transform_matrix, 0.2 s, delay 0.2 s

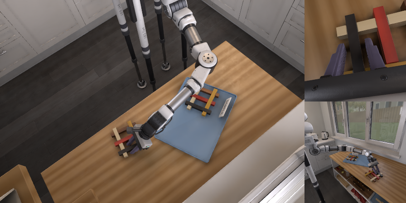R 628 -608 17, -15 -69 -71, -98 22 0, 35. Base. Camera 1024 -606 1092, -43 19 -88, 60 79 -13
matrix: -0.153 -0.976 -0.154 0.628 -0.692 0.217 -0.688 -0.608 0.705 0.001 -0.709 0.017; gripper: 0.035
base: 0.000 0.000 0.000

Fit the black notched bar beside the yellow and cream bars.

matrix: -0.152 -0.976 -0.153 0.627 -0.692 0.216 -0.689 -0.608 0.706 0.002 -0.708 0.037; gripper: 0.038
